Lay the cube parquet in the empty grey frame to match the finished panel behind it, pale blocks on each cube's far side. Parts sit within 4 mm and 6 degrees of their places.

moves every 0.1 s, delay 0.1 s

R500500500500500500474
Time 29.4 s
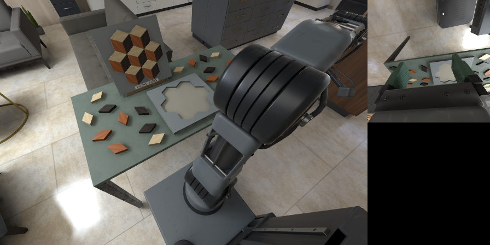C555 R588591340500600500416499446094e525534285

R497501501
R493502501
R482503503500499500500
R469505505500498500500
R458508507500497500500
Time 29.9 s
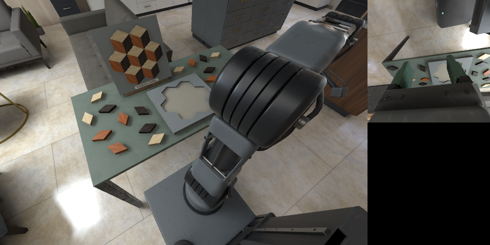C555 R581592342500600500416500445068e521534282

R452511507500497500500
R450513507500497500500
R450514506500497501500
R449516505500497501500
R449518504500497501500
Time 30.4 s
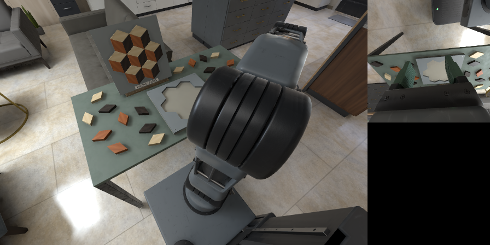C555 R556599345500600499420500441068e515534272

R449520503501497500500
R449521503501497500500
R449522502500497501500
R449523501500497501500
R449524500500497501500
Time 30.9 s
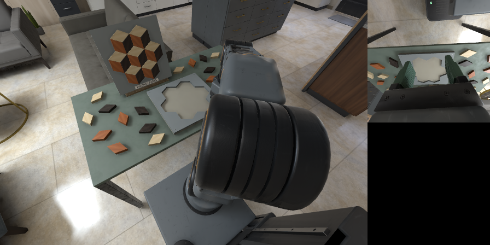C555 R529610346500600500423500436068e516535266

R449525499500497501500
R448526499500497501500
R448526498500497501500
R448526497500497501500
R449526497500497501500
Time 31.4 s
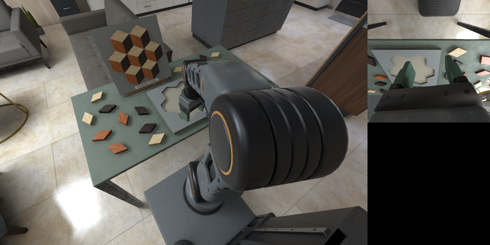C555 R503623345501600500427500432068e520534272

R449527496500497501500
R449527495500497501500
R448526494500497501500
R448525494500497501500
R448525493500497501500
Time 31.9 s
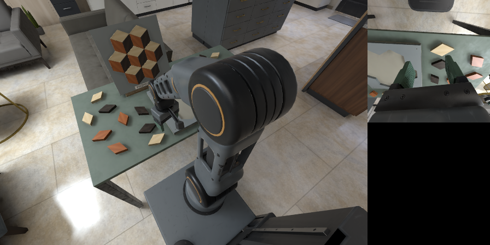C555 R477637342501600500430500428068e513534286

R448525493500497501500
R449524492500497501500
R449523492500497501500
R449521491500497501500
R449520491500497501500
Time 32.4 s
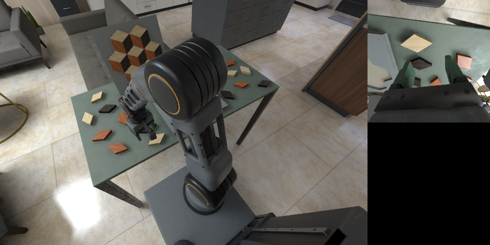C555 R451649337500600500434500425068e496539298

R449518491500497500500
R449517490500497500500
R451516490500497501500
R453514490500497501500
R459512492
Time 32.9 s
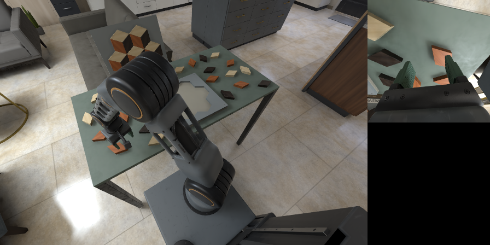C555 R426657332501600500438500421068e479548302

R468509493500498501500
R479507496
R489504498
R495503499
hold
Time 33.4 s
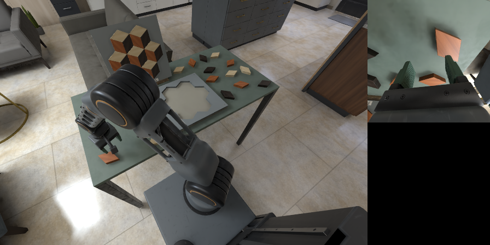C555 R416661330500600500440500420068e472553302

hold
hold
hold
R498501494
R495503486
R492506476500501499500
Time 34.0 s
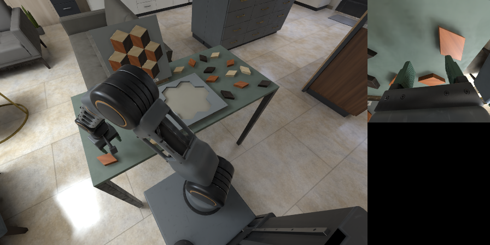C555 R415661328500600500440500420068e471553301

R490507470500502499500
R491507476
R495505486
hold
hold
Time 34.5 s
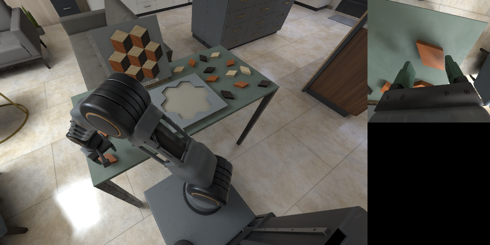C555 R411664318501600500438501421068e468555297

R500500500
hold
hold
R499502498
R499505497499500501500
R499509496
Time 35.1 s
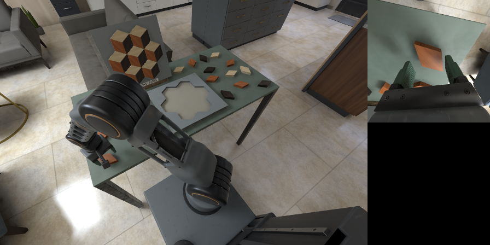C555 R411665317500600500438500421068e468555297

R500510497
R500509498
R500506499
R500503500
hold
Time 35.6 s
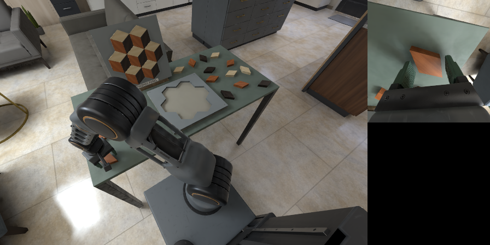C555 R411669316500600499438499421068e466557297

hold
R500500500500500500480
hold
hold
hold
hold
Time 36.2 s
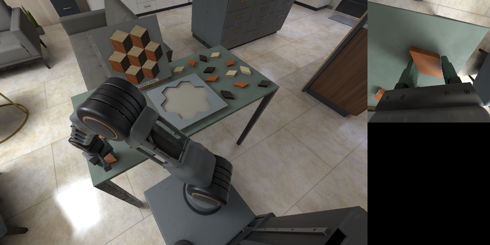C555 R411669316500600499438499421051e466557297

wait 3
R500493501
R501485501
R507477505500501500500
R514472510500502500500
R526474519500503500500
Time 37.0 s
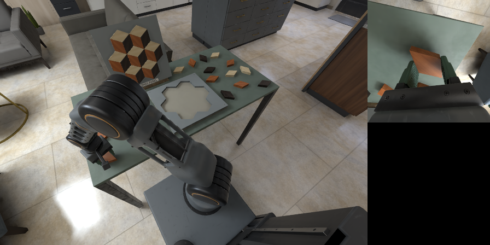C555 R413662317500600499438499422051e471552297

R537481526500504500500
R544490531500505500500
R546497533501506500500
R546500534501506499500
R547501534500506499500
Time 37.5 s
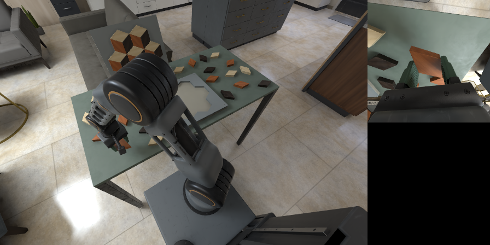C555 R432655332499600500431499427051e485545301

R547500534500505499500
R547500534501505500500
R547500534501505500500
R547500535500506499500
R547501534500506499500
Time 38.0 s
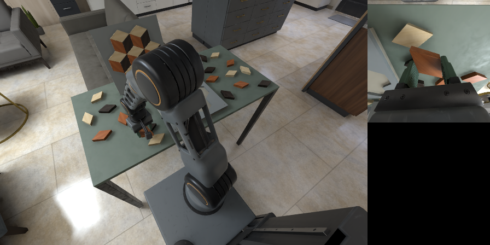C555 R457655349499600500425499434051e496542307

R546501534501506499500
R547502534501505499500
R547503534500505499500
R545505533500505500500
R542506531500505500500
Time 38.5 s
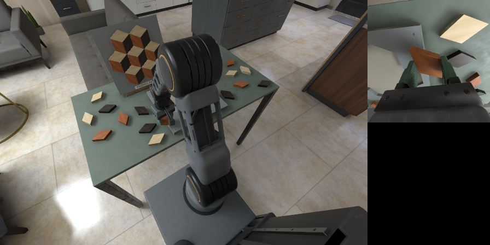C555 R483657368499600500418499443051e504544315

R534507526501505499500
R525507519501503499500
R515506511
R507504506500501500500
R502502502
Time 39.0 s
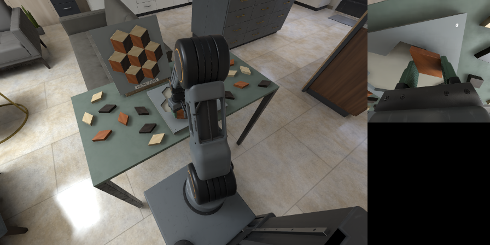C555 R494659376500600500416500446051e508547321

hold
hold
hold
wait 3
R507501502
R514501504500501500500
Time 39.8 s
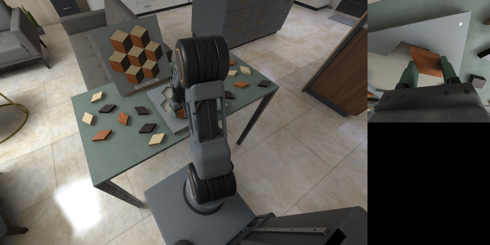C555 R495660377500600500415500447051e509547321

R514501505
R509501503
R505500501
hold
hold
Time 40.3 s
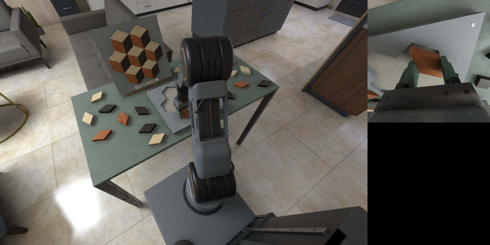C555 R500660378500600500415500448051e510547322

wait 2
R500503500
R501506500
R501509500
R500511500
R499510499
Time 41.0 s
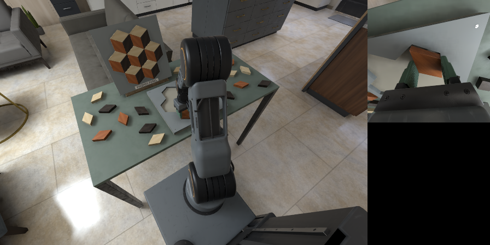C555 R500664378500600500415500448051e510549324

R498507498
R499504498
hold
hold
R500500499
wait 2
R500500499499500500510
R500500499499500500507
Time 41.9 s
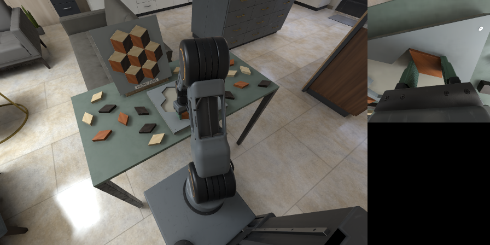C555 R500666378500600500415500448051e510549325

hold
hold
hold
hold
hold
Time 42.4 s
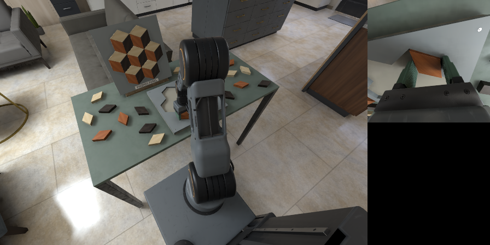C555 R500666377500600499415499448058e510549325

hold
R500496500500501500510
R499491500
R495485498500503500500
R489483496500506500500
R480484493500511500500
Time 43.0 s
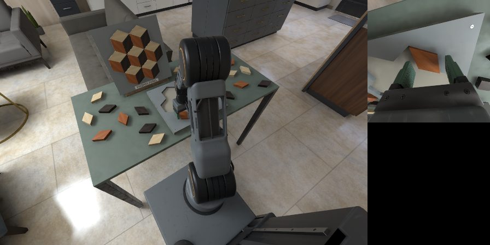C555 R497660376500600500412500453068e509547322

R473488491500515500500
R469493490500518500500
R468497490500518500500
R468500489500518500500
R468500489500518501500
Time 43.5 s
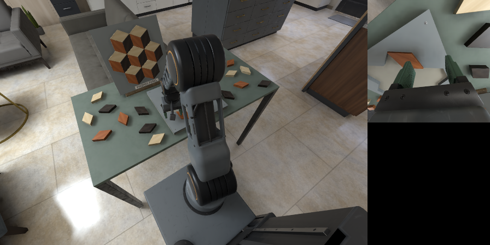C555 R482657372500600500402500480068e503545317

R468500489500519501500
R468500489500519501500
R468500489499519500500
R468500489499518500500
R468502490500518500500
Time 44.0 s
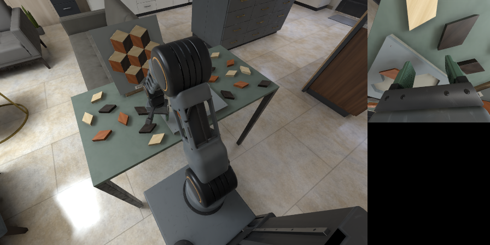C555 R464657365500600500401500516068e496546315

R469506490500518501500
R470509490500518501500
R472511490500517501500
R477512492500513500500
R482512494500510500500
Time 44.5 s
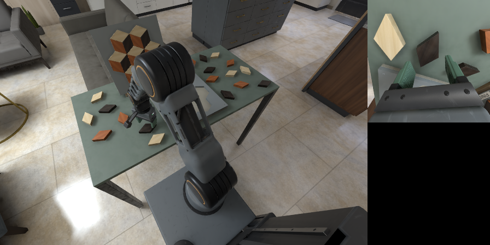C555 R451662361500600500409500542068e488550316

R489510497500506500500
R495507498
R499503500500501501500
hold
hold
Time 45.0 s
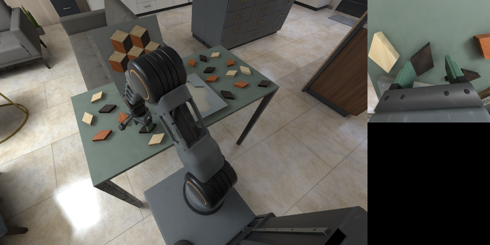C555 R448665360499600500412500548068e485552317

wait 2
R500495500500500500492
R501491499
R506493498
R510498498
R510504499
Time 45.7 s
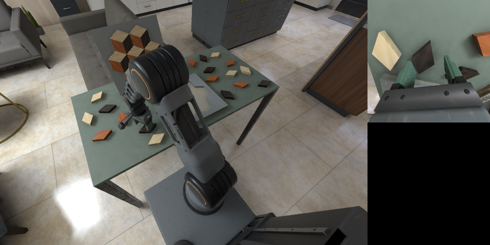C555 R449662359499600500412500548060e487550316

R507508499
hold
R501503500
hold
hold
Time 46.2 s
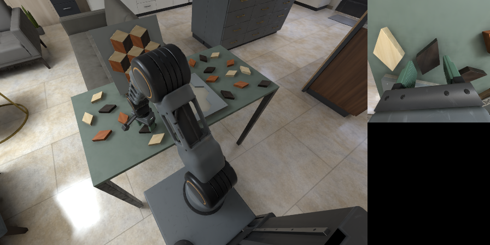C555 R452665359499600500412500548060e488550316

hold
R500505500
R501510500
R501511500
R501507500
R500503500
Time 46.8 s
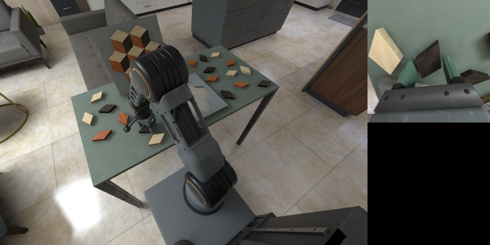C555 R452669359499600500412500548060e486552318

hold
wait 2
R500500500500500499488
hold
hold
R500500500
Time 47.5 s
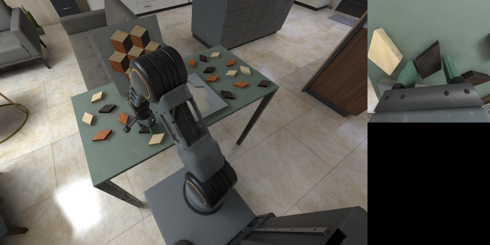C555 R452669359500600500412500548056e486552318

hold
hold
R500500500500500500496
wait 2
R500493500
R501486500500499500500
R507477503500497500500
R515472507499494500500
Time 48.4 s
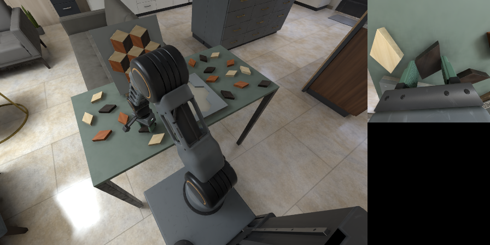C555 R452665359500600500412500547051e488550316

R529474514499490500500
R540481520500486500500
R548490524500483500500
R550497524500481500500
R551500524500481499500
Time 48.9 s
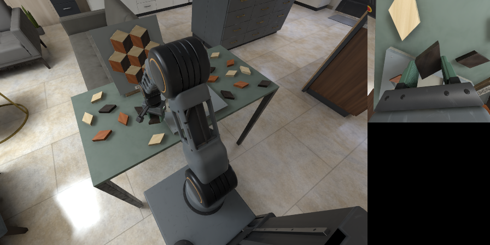C555 R470655368499600499403500525051e500545316

R550500525501481499500
R550500525501481499500
R551500525500481499500
R551500525500482499500
R551501525500482500500
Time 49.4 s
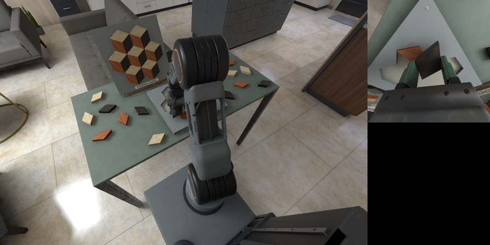C555 R496655381500600499400500491051e510547322

R551502525501481500500
R551503524501481499500
R548504523500482499500
R545506522500483499500
R537507519500486499500
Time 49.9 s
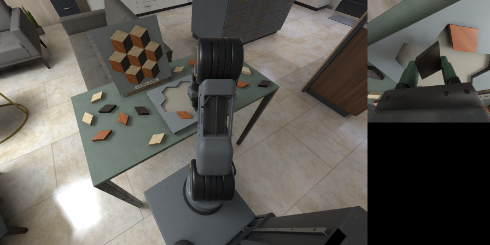C555 R522656393500600499409499460051e521552329

R528507514501490499500
R516506508501494500500
R507504504500497500500
R502502501
hold
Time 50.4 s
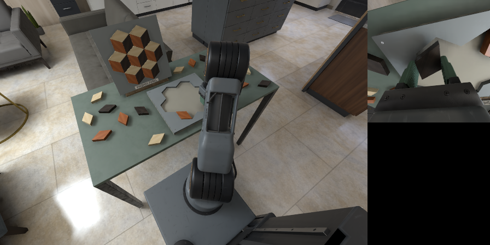C555 R533659398500600500415500448051e525556333

R500500500
hold
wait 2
R500504500
R500508500
R500511500
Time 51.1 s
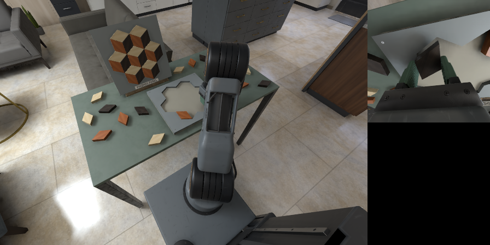C555 R533661398500600499415500448051e525556334

R500512500
R502510500
R503507500
R502503500
R502502500
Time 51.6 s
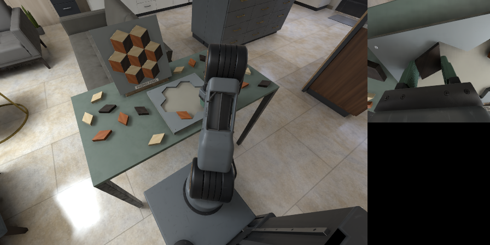C555 R533665398500600500415500448051e525558336

hold
hold
R502501500500500500510
R502501500500500500507
hold
hold
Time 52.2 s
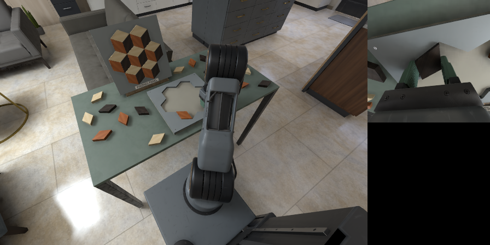C555 R533666398500600499415499448058e526559336

hold
hold
hold
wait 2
R499495500500500500510
R498491500
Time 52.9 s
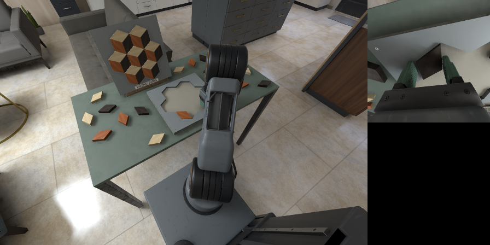C555 R534666398500600499415500448058e526558336

R491486498500499500500
R481483496500497500500
R466484494500496500500
R454488492500495500500
R447494491500494500500
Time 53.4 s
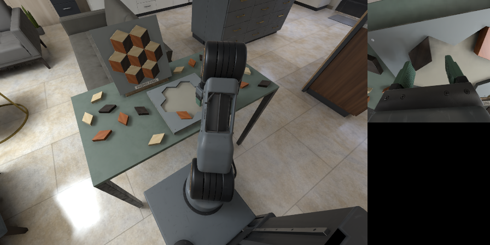C555 R523658396500600500417500444068e519553331

R446498490500493500500
R446500490500493500500
R445500490500493500500
R445500489500494501500
R446500490500494501500
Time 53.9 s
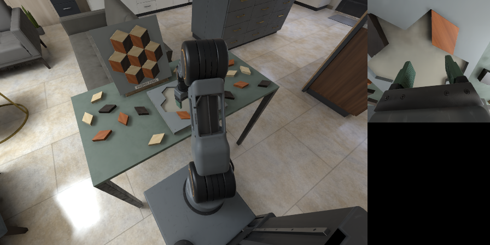C555 R495657391501600500424501435068e507552328

R445500490500493501500
R445500490500493500500
R446500490500494500500
R446500490500494501500
R446500490499493501500
